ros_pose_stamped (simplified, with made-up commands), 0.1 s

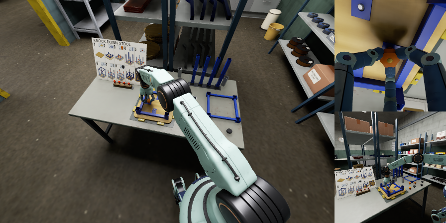R 636 210 55, -1 0 -100, 62 78 0, 20, tips 0 -19 145, 15 8 145, -16 9 145. Base. Camera 42 195 783, 54 -12 -84, -21 -98 0
pose: {position: {x: 0.6356, y: 0.2099, z: 0.0549}, orientation: {x: -0.330, y: -0.944, z: -0.001, w: 0.004}}
gripper: {position: 0.0205}
thumb: {thumb_x: 0.0000, thumb_y: -0.0190, thumb_z: 0.1448}
index: {index_x: 0.0154, index_y: 0.0085, index_z: 0.1448}
middle: {middle_x: -0.0156, middle_y: 0.0094, middle_z: 0.1447}
base: {forward: 0.0000, left: 0.0000, turn_left: 0.000}

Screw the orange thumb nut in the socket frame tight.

pose: {position: {x: 0.6346, y: 0.2101, z: 0.0570}, orientation: {x: -0.524, y: -0.852, z: -0.002, w: 0.004}}
gripper: {position: 0.0183}
thumb: {thumb_x: 0.0000, thumb_y: 0.0094, thumb_z: 0.1272}
index: {index_x: -0.0179, index_y: -0.0101, index_z: 0.1165}
middle: {middle_x: 0.0174, middle_y: -0.0106, middle_z: 0.1157}
